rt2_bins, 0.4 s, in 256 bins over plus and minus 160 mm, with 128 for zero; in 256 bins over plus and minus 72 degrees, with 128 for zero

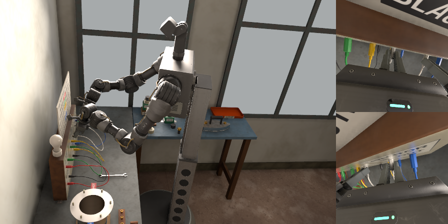R 610 19 209, 35 46 -82, 23 -89 -40, 12. L 584 132 210, 41 -2 -91, 23 -96 13, 12. Base. Camera 25 1517 1317, 2 -85 -52, -99 -9 12

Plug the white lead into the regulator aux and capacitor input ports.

0 117 125 128 128 130 130 193 117 125 128 127 131 127 205 129 128 128
